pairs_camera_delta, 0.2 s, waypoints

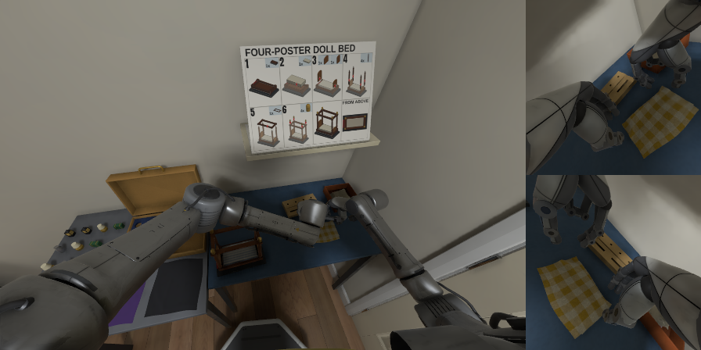R 327 202 828, 3 78 62, -54 -51 67, 40, tips 14 23 134, 26 79 136, 7 79 135, -11 43 71. L 192 206 784, 5 76 64, -4 64 -76, 32, tips 15 -27 134, 25 -75 135, 7 -75 135, -11 -43 72. Base. Head -4 45. Camera 784, 0 -70 -71

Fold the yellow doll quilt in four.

R: position x=-6 y=+1 z=-6 rotation rx=+1.4 ry=-6.7 rz=-6.0 grip=+4 thumb thumb_x=+0 thumb_y=-2 thumb_z=+0 index index_x=+0 index_y=+1 index_z=+0 middle middle_x=+0 middle_y=+1 middle_z=+0 ring ring_x=+0 ring_y=+0 ring_z=+0 | L: position x=-12 y=-10 z=-36 rotation rx=+1.4 ry=+0.3 rz=+1.8 grip=+1 thumb thumb_x=+0 thumb_y=+0 thumb_z=+0 index index_x=+0 index_y=+1 index_z=+0 middle middle_x=+0 middle_y=+1 middle_z=+0 ring ring_x=+0 ring_y=+0 ring_z=+0 | base forward=+0 left=+0 turn_left=+0.0
